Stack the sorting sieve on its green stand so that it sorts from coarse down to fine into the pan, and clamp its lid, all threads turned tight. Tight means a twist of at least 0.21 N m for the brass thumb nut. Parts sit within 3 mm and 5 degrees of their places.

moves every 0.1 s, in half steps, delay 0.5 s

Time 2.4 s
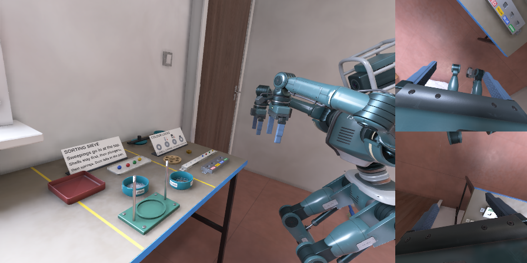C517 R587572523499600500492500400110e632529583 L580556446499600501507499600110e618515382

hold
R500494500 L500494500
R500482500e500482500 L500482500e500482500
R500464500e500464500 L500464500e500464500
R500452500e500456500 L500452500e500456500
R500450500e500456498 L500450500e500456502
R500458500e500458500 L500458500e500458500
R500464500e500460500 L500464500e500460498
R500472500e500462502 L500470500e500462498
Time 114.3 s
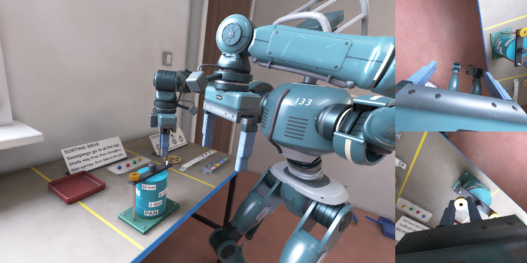C517 R480565400500600500533500406027e486513476 L516540346499600500454499589110e581499312

R506502501500476500500
R502510502502488500500
R502518500500496500500
R502524500
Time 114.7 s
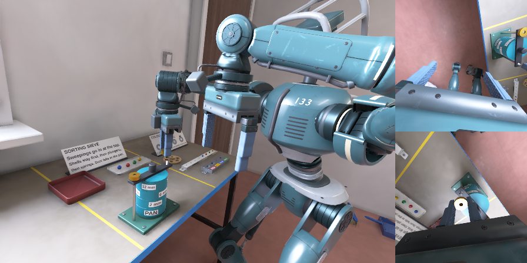C517 R482565401500600500551500414027e486514476 L516540346499600500454499589110e581499312

R500526500
R500524500
R500520500
R500522500
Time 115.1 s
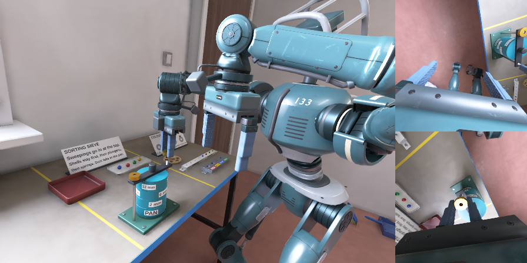C517 R483567401500600500563499423027e486516477 L516540346499600500454499589110e581499312

hold
hold
hold
R498514500
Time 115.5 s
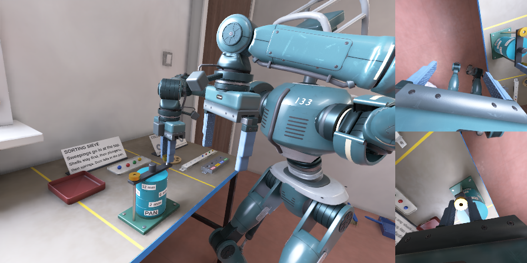C517 R483570401500600499563499423027e486517477 L516540347499600500454499589110e581498312

R496510500
R498508498502500500500
hold
R500508496
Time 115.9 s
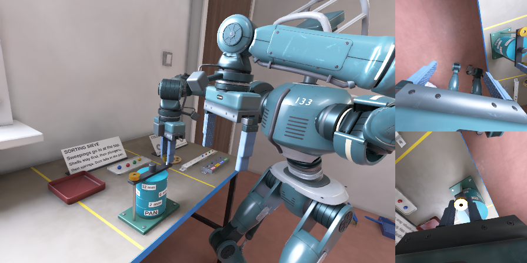C517 R483571401500600499563499423027e486518478 L516540347499600500454499589110e581499312

R502508498
R504508500
R504508502
hold
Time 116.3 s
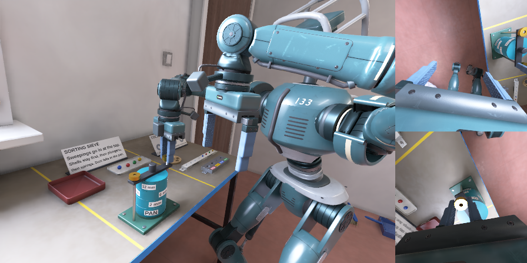C517 R483571401500600500564500423027e486518477 L516540346499600500454499589110e581499312

R502508504
R500508504
hold
R498508502
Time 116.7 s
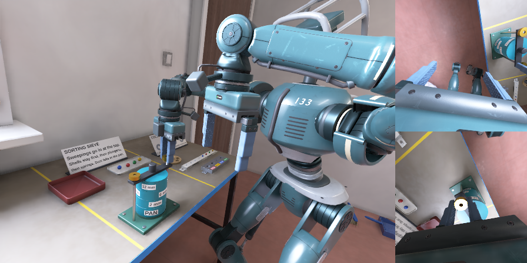C517 R483571401499600499563500423027e486518477 L516540346499600500454499589110e581499312

hold
hold
R500508502
R502512502
R502516502
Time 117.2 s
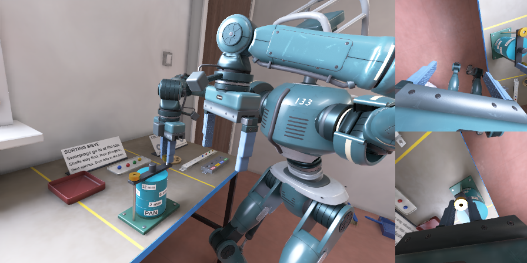C517 R483571401500600499564499423027e486518477 L516540346499600500454499589110e581499312

R500518502
hold
hold
R500500500
R500484496
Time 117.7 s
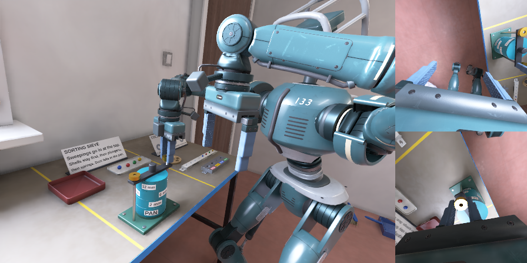C517 R483571401500600499563499423027e486518477 L516540346499600500454499589110e581499312

R499478486
R498484480
hold
R500500496
hold
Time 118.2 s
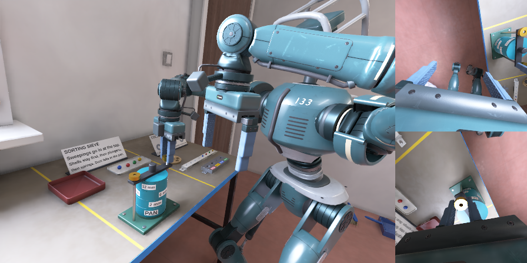C517 R483571401500600499564500423027e486518477 L516540346499600500454499589110e581499312

hold
R500500502500496500500e500496502
R502500504500490498500e500494504
R503500506500484498500
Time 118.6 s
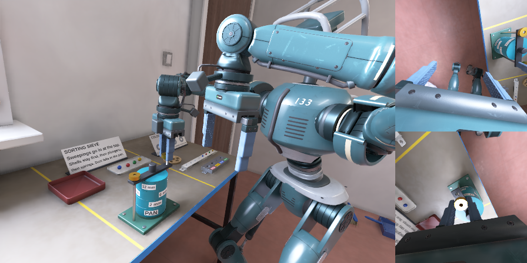C517 R482568398500600500563500423027e486516474 L516540346499600500454499589110e581499312

R503500506500478500500
R503500508500472500500
R503500510500468500500
R503500508500472500500
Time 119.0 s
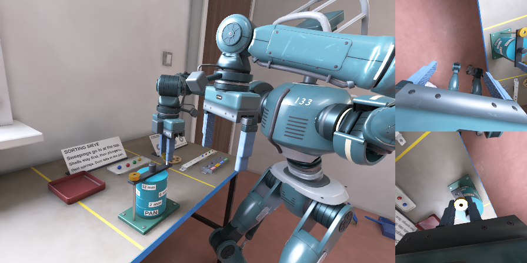C517 R482568398500600500565500424027e486516474 L516540346499600500454499589110e581498312

R501500508500476500500
R501500506500482500500
R500504502500490500500
R500508500500496500500
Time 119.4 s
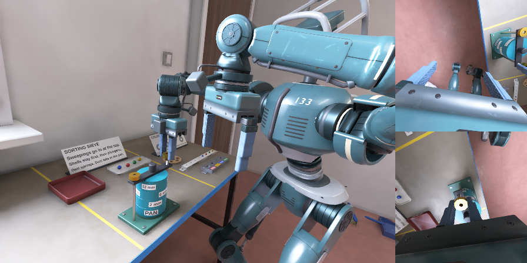C517 R483568400501600500580499440027e486516476 L516540346499600500454499589110e581498312

R500514500
R500516500
R500516500
R502516500
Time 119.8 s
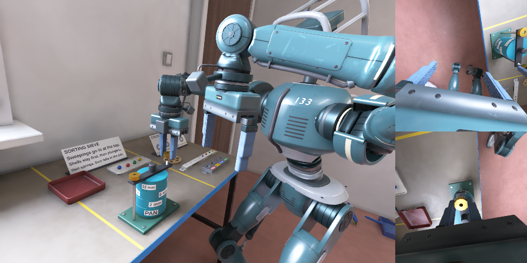C517 R483568401501600500587499451027e486517477 L516540346499600500454499589110e581498312

R502516502
hold
hold
R502504502500542500500
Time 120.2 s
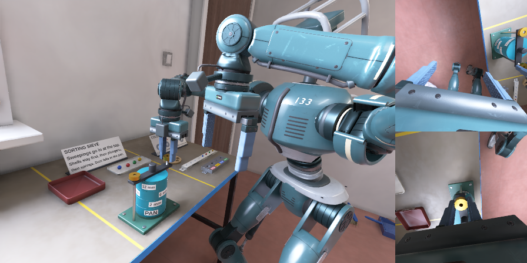C517 R483571401501600500588499452027e486518477 L516540346499600500454499589110e581498312

R502504502500586500500
R502504500502602498500e502490498
R502504500502606498500
R504504498500604500500
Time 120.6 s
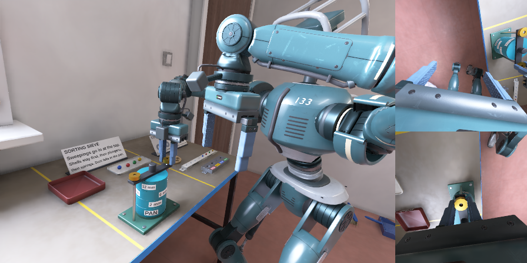C517 R483572401501600500588499452027e485519477 L516540346499600500454499589110e581498312

R504504498500604500500
R504504498500604498500
R502504496500606498500
R502504496500606498500
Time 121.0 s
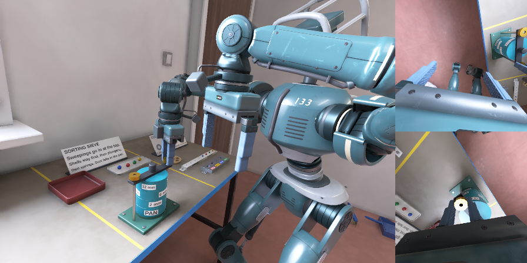C517 R483573401500600499545499410027e486518477 L516540346499600500454499589110e581499312

R502504496500604498500e501488492
R501504494500604500500
R499504494500604500500
R499504494500604498500
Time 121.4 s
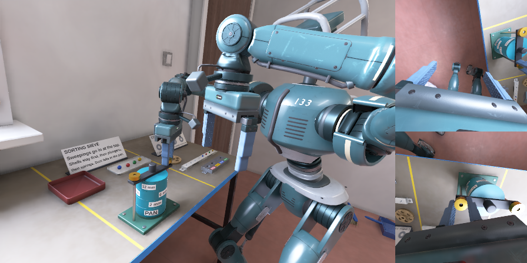C517 R483573401499600499468499405027e486517477 L516540347499600500454499589110e581499312

R499504494500606500500
R497504494500606500500
R497504494500606500500
R497504494500604500500e502490496
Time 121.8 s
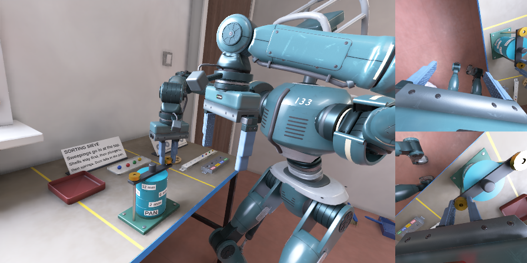C517 R483573401499600500410499456027e486514477 L516540347499600500454499589110e581499312

R495504494500604500500
R496504496500606502500
R496504496500606502500
R496504496500606502500e504484496
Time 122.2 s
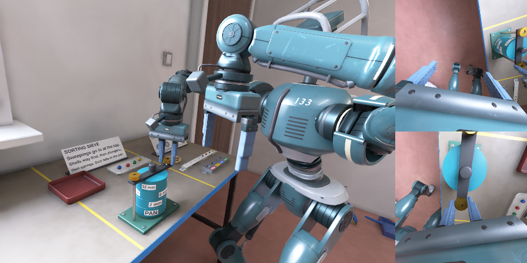C517 R483573401499600500406499533027e486514476 L516540347499600500454499589110e581499312

R496504498500606502500
R496504498500604500500
R496504498502604500500
R496504500502606500500
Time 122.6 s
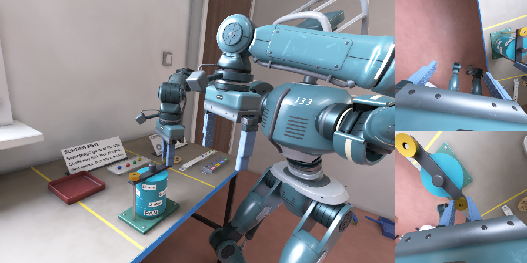C517 R483573401500600501457499590027e487512476 L516540347499600500454499589110e581498312

R496502500502604500500
R498502500502606500500
R498502500502598500500
R498502500502562500500
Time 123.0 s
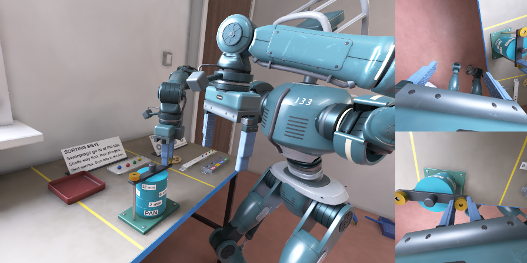C517 R483573401500600501534499594027e487509476 L516540346499600500454499589110e581498312

hold
hold
hold
R498502500502502500513
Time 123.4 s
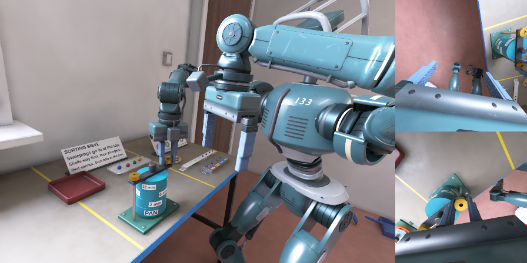C517 R483573401501600500594499535027e488507476 L516540346499600500454499589110e581498312

hold
R500502500500500500500
hold
R500500500500476500500
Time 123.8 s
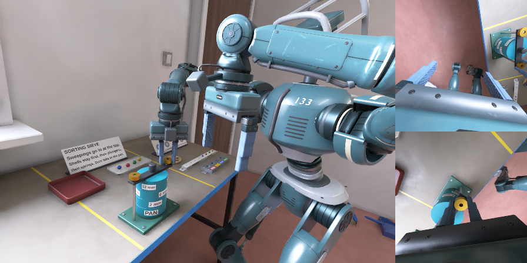C517 R483573401501600500596499527027e488506476 L516540346499600500454499589110e581498312

R500500500500430500500e500502498
R500498500500400500500
R500498498500392500500
R500498498498392500500
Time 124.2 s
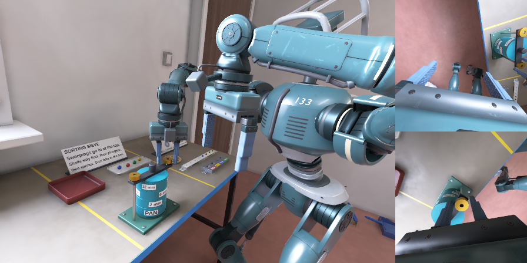C517 R483573401501600500597499526040e488506476 L516540346499600500454499589110e581498312

R502498500498390500500
R502500500500390500500
R500500500500390500500e498506500
R500500498498390500500
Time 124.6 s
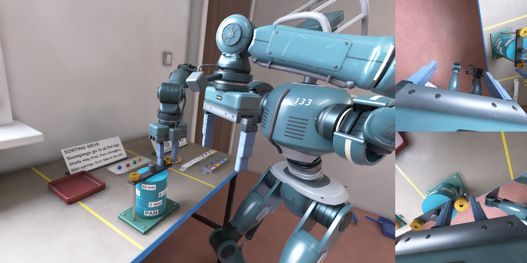C517 R483573401500600501568499573040e488507476 L516540346499600500454499589110e581499312

R500500500498390500500
R498500500500392500500
R498500500500392500500
R500500500500390500500
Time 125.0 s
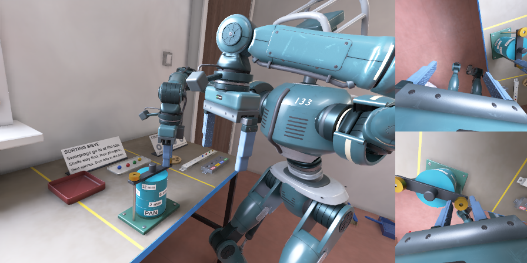C517 R483573401500600501492499600040e487510476 L516540346499600500454499589110e581499312

R500500500498390500500e500502504
R500500500498390500500
R500500500500392500500
R500500500500390500500
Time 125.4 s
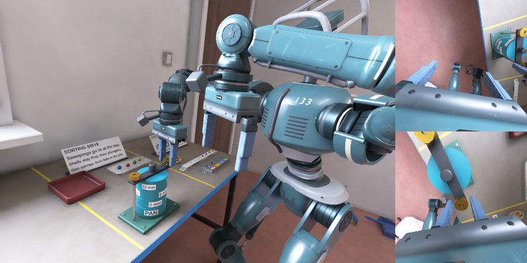C517 R483573401499600501420499560040e486512476 L516540346499600500454499589110e581498312

R500500500500390500500
R500500500500390500500
R500500500498390500500
R500500500498392500500e500500500
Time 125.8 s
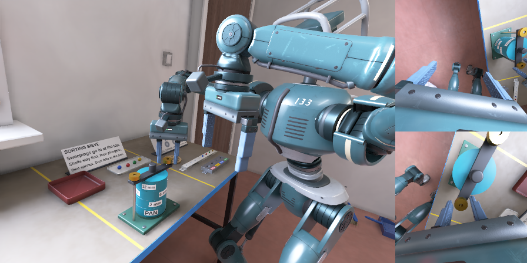C517 R483573401499600500404499471040e486514477 L516540346499600500454499589110e581499312

R502500500500392500500
R502500500500390500500
R500502500500390500500
R498500500500390500500
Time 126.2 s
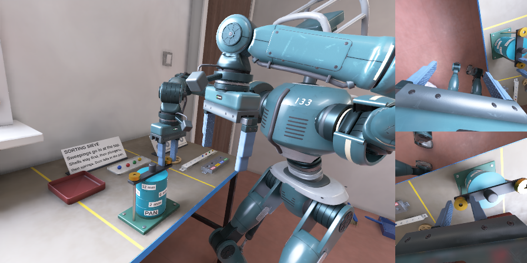C517 R483573401499600499449499414040e486516477 L516540346499600500454499589110e581499312

R500500500500390500500
R502500500500416500500
R500500500500460500500
hold
